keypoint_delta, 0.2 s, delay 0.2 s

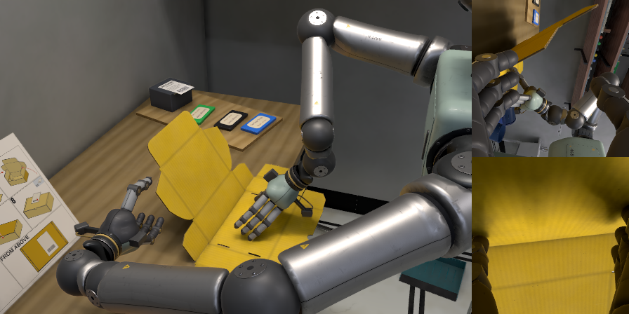R 31 774 947, -66 74 11, -26 -9 -96, 126, tips 0 -75 145, 23 76 146, 0 74 147, -23 74 147. L -197 614 784, 33 12 94, 3 -99 11, 74, tips 0 51 145, 23 -40 147, 0 -40 147, -23 -41 147. Base. Camera 799, -1 54 84, 100 2 0

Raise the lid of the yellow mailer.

R444470520598545483583559487t500500499i500496502m500500500r500500500 L583477496434608511448547470t500485500i500509500m500510500r500510500
